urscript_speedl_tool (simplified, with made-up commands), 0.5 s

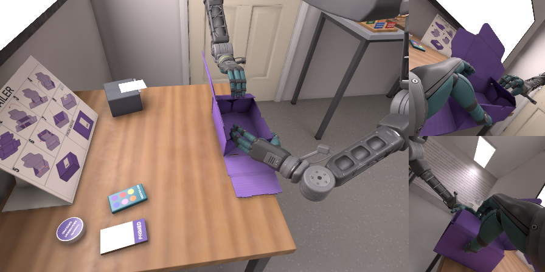R 128 457 686, 11 69 -72, 10 -73 -68, 71, tips 15 -4 124, 21 84 125, 4 80 125, -12 78 122. L 162 476 522, -16 19 97, 95 29 10, 96, tips 15 18 120, 21 -112 121, 6 -114 121, -7 -114 118. Base. Camera 1275, 2 69 72, 100 -2 0

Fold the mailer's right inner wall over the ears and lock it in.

right: speedl(in_tool([0.001, -0.013, 0.027, 0.62, 0.00, 0.00]), a=5)
right: rq_move(134)
right: set_thumb([0.001, 0.006, -0.001])
right: set_index([0.000, -0.004, 0.000])
right: set_middle([0.000, -0.004, 0.000])
right: set_ring([0.000, -0.004, 0.000])
left: speedl(in_tool([0.000, 0.000, 0.000, 0.00, 0.00, 0.00]), a=5)
left: rq_move(0)
left: set_thumb([0.000, 0.000, 0.000])
left: set_index([0.000, 0.000, 0.000])
left: set_middle([0.000, 0.000, 0.000])
left: set_ring([0.000, 0.000, 0.000])
set_base([0.000, 0.000, 0.000])
